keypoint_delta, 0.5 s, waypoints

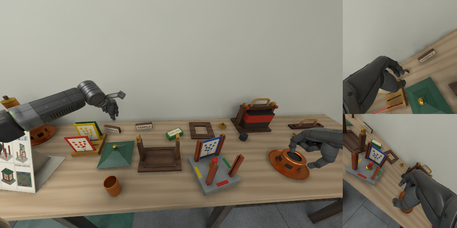R 411 355 244, 1 100 -1, -23 1 97, 25, tips 15 19 124, 15 75 125, 6 43 74, -10 40 66, -21 39 59. L -301 425 538, -1 100 0, 15 0 -99, 15, tips 16 -32 124, 24 -62 125, 6 -62 125, -10 -40 66, -21 -39 59. Base. Camera 659, 0 61 80, 100 0 0

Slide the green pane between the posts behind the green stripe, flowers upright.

R499500500t500500500i500500500m500500500r500500500l500501499 L295540549500499495502500504t500500500i500500500m500500500r500500499l500500500 B500500500
